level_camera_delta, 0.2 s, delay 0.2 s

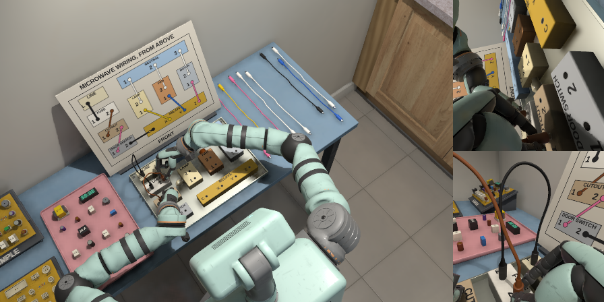R -280 1231 579, -24 77 -60, -94 -3 34, 0, tips 14 30 104, 14 49 106, 5 38 53. L -280 1232 494, -60 77 22, -32 2 -95, 3, tips 12 -29 105, 13 -52 105, 6 -38 53. Base. Camera 1289, -6 88 47, 100 6 0

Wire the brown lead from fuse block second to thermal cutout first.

R500502500500500500499t500514495i502484494m500500500 L500500500500500500504t501504500i500500500m500501507
